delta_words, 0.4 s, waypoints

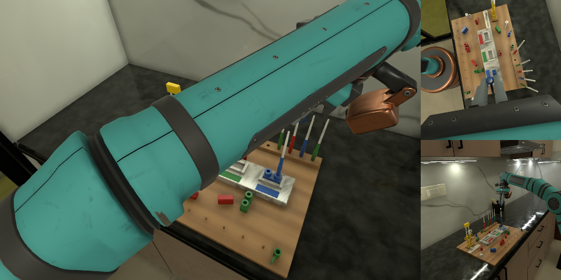R 147 314 358, -37 91 20, 48 1 88, 14. Camera 587, -4 72 69, 100 6 0

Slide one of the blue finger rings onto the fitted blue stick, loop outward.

R right 1 down 95 tipaway 0 close 14
